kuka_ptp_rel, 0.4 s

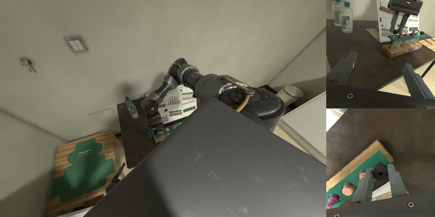R joints 68 32 -117 109 -58 -29 -149, 367 -232 127, 0 0 -100, 75 66 0, 26. L joints 7 36 -82 100 18 7 -161, 295 24 148, 47 -86 -22, -88 -48 0, 83. Torso joints 927. Base. Head -44 54. Camera 103 -51 863, 42 -41 -81, -70 -72 0

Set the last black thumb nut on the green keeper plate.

R: PTP_REL {A1 -1.09, A2 0.09, A3 -0.11, A4 -1.55, A5 1.64, A6 -0.27, A7 -1.98}
R: GRIP(17.0)
L: PTP_REL {A1 0.02, A2 -0.04, A3 0.00, A4 0.01, A5 -0.02, A6 -0.08, A7 0.00}
